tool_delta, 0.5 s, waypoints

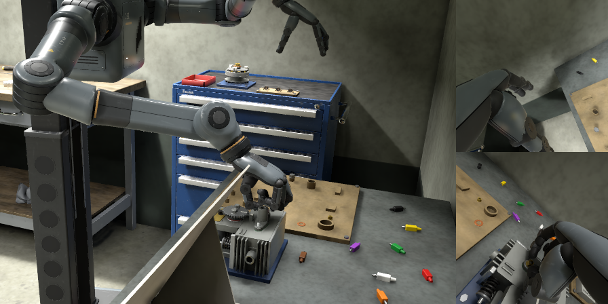R 99 441 933, 5 100 -4, 97 -6 -23, 4, tips 17 32 107, 25 60 108, 6 44 71, -13 41 63. L 211 160 1391, 0 100 0, -100 0 9, 96, tips 17 13 122, 29 -106 123, 6 -107 125, -18 -107 121. Base. Camera 522, 1 32 95, 100 -4 0

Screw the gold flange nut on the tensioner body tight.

R500502499501508468499t500500501i500499500m500500504r500500503 L500499500 B500500501
